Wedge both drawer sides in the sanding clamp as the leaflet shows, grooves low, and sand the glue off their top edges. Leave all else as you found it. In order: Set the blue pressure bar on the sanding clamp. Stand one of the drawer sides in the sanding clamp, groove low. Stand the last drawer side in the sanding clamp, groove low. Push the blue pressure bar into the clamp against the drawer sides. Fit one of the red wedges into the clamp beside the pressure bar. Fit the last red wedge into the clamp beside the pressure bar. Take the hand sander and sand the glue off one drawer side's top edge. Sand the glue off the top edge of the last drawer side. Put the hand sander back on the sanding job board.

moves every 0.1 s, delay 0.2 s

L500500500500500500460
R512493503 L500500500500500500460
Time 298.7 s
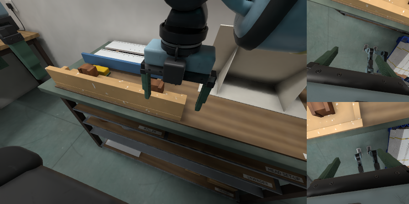C547 R511553302500600499595500468110e579510269 L425537310499600500595501469110e366503266 E518547

R532482507 L500500500500500500460
R544474509 L501500500500500500460
R547473509 L501500500500500500460
R546473509 L500500500500500500469
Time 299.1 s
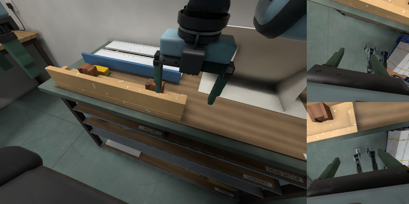C547 R520548304500600499595500468110e584509267 L425537310499600500595501469070e366503266 E518547

R545474510e519491485
R544475509
R541477508
R528484506
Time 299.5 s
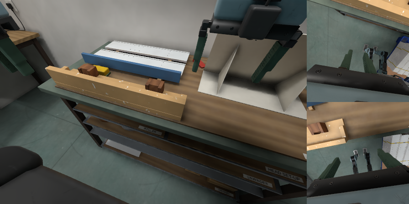C547 R540536308499600499595500468110e594506261 L425537310500600501595501469032e366503266 E518547

R512493503
L499500500
hold
hold
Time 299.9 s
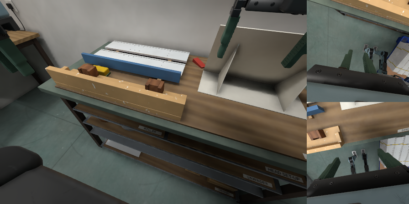C547 R550531310499600499595500468110e598505258 L425537310499600500595501469032e366503266 E518547

R499498500 L500498500
R499491500e498503505 L500492500e501488495
R499483499e497502508 L500484499e502476492
R500478499e496491504 L500478499e503471492
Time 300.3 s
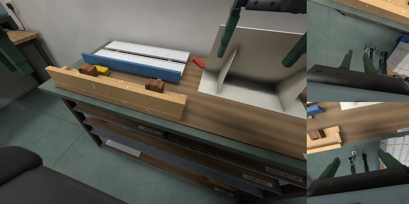C547 R550530310500600499595500468110e598505258 L425537310500600500595501469032e366503266 E518547

R500476500501500499500e496482500 L500475500501500500500e503471492
R500476500e496479498 L500476500e503472493
R500479500500500500500e497480498 L500479500e502475495
R500481500e498481498 L500481500e502476496
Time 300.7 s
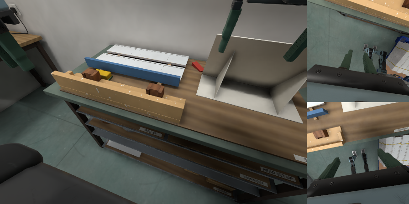C547 R551528312500600500595500468110e597510262 L426535312500600501595501469032e368500264 E518547

R500479500e497479497 L500479500e502475496
R500480500e498479497 L500480500e502476496
R500481500e498481498 L500481500e502476496
R500481500e497481498 L500481500e502476496
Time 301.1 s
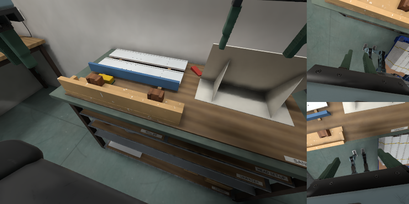C547 R551528314500600500595500468110e596509263 L427534314500600501595501469032e370498264 E518547

R500482500e498481498 L500482500e502476496
R500487501e499484498 L500486501e501477497
R500493501e500488498 L500492501499500500500e501481499
R501500502499500500500 L501498501
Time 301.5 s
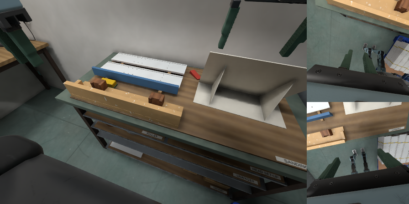C547 R552529317500600500595500468110e596510265 L428536317500600501595501469032e372496266 E518547

R501502501
L500500500
hold
hold
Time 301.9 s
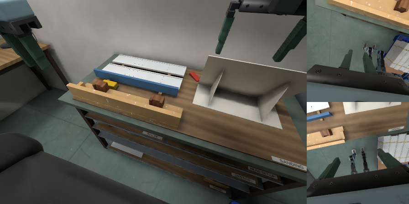C547 R553533319500600499595500468110e596511266 L428539319499600500595501469032e373495267 E518547

hold
B501503498
B503507495
B505512492
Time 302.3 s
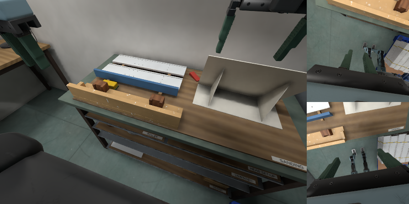C547 R553532319500600499595500468110e596511266 L428538319499600500595501469032e373495267 E518547

B506516490
B508520487
B509523485
B510526483
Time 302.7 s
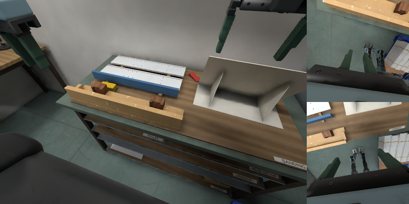C547 R553532319500600499595500468110e597511266 L428538319499600501595501469032e373495266 E518547

B512528481
B513531479
B514533478
B514535477
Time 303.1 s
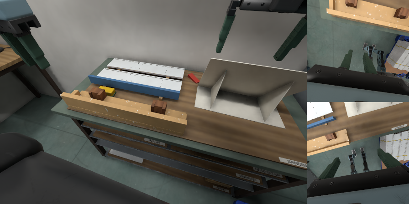C547 R553532319500600499595500468110e597511266 L428538319499600501595501469032e374495265 E518547

B515536476
B515537475
B515536475
B515536475
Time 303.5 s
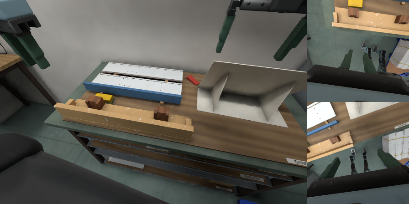C547 R553532319500600499595500468110e597511266 L428538319499600501595501469032e374495265 E518547

B515536476
L500500500 B515535477
B514533478
B512530480
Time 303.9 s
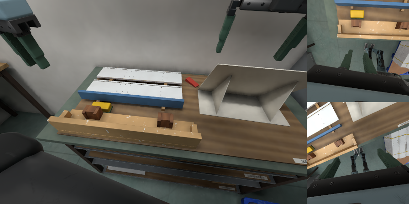C547 R553532319500600499595500468110e597511265 L428538319499600501595501469032e374495265 E518547

B511528481
B510525483
B509522485
B508519488
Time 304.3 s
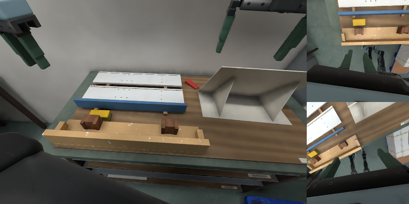C547 R553532319500600499595500468110e597511266 L428538319499600500595501469032e373495265 E518547

B506515490
B504511493
B502506496
B501502498
